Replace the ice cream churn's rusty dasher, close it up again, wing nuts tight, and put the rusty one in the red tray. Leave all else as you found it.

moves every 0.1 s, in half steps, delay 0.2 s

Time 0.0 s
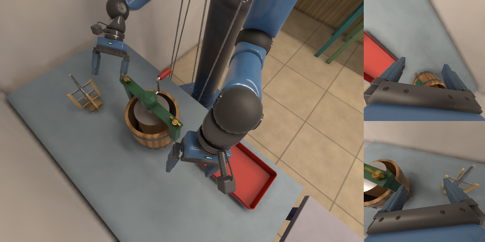C565 R438636357480560423403496522094e500586463 L510617271473593475404474508094e555589355

hold
R500498500501498502500 L495496507500498503500
R498494501504498505500 L486488515501494504500
R497490503509494511500 L473476529499488508500
R497492503515488517500 L459462547500480516500
R497492503519484518500 L448452562502476520500
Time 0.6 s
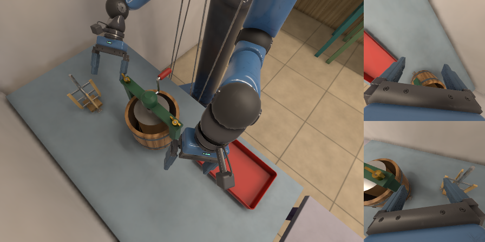C565 R438635357480561424402493521094e500586463 L508615273471592474404472505094e556589356

R498494504520482520500 L440446568501474523500
R497492503521480521500 L437446568503472524500
R495486504521480521500 L436444567505472524500
R491476502521480521500 L439446564507474523500
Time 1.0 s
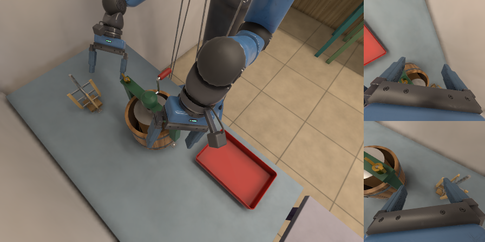C565 R438634358479569430403477506094e498586462 L496604287463587468410457487094e558590363

R490468501521478521500 L442450559507476520500
R486456499520478523500 L455460545506480516500
R482446500518480521500 L468474531505486512500
R477434499517480522500 L483486517502494509500
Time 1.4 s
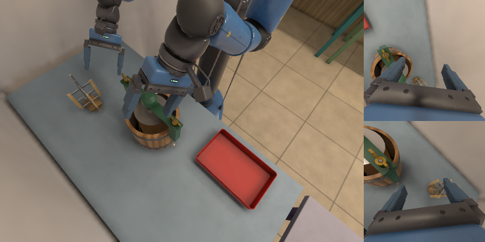C565 R436628358478576439409462485094e495587460 L483593300456582464423445468094e558590365

R473424497517480525500 L494494505501498504500
R470414497517480525500
R468406496517480522500
R468410496517480522500
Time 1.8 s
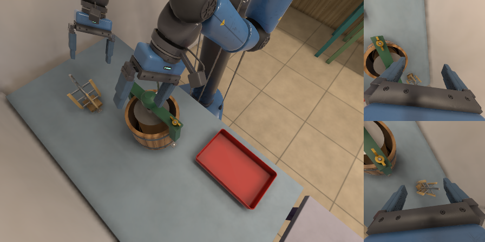C565 R430613358473579445421449466094e491589454 L480590303454581463427442463094e557590365

R470418497516480521500
R479438497512486516500
R487462498509490511500
R494482500
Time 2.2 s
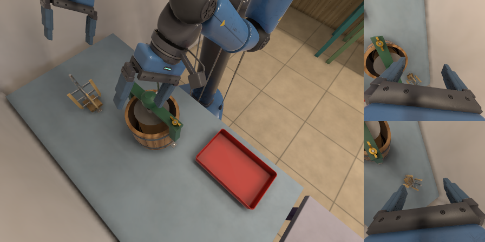C565 R424594358467581450436443449094e483590442 L480590303454581463427442463094e557590365

R498492501501498502500
R500498500
hold
hold
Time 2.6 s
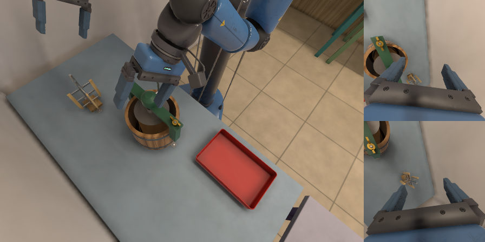C565 R423590358466581452440442445094e480590438 L480590303454581463427442463094e557590365

B497502500
B490506500
B479512500
B469517500
B462522500
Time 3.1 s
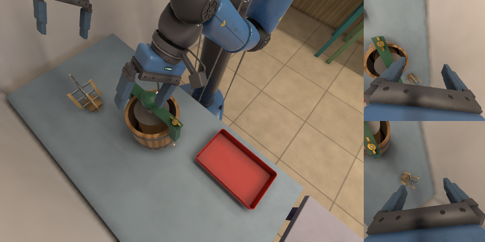C565 R424591358467581452440443445094e482590439 L481591303454581463427442463094e559590366

B457525501
B455526501
B456525500
B460523500
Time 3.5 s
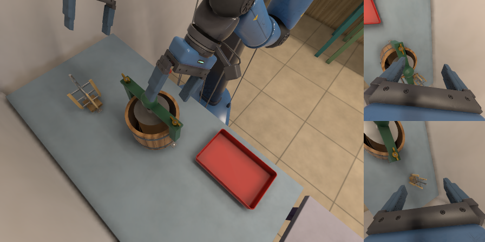C565 R442590363467581452440442445094e499590444 L499590309454581463427442463094e577590371

B465519500
B473515500
B482510500
B492505500
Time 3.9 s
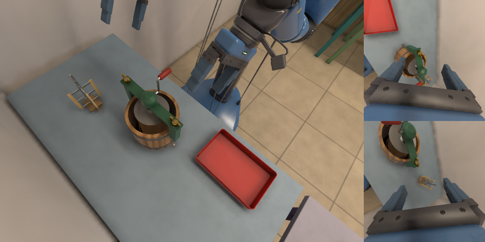C565 R463590369466581452440442445094e519590450 L520590315454581463427442463094e597590377

hold
hold
hold
hold
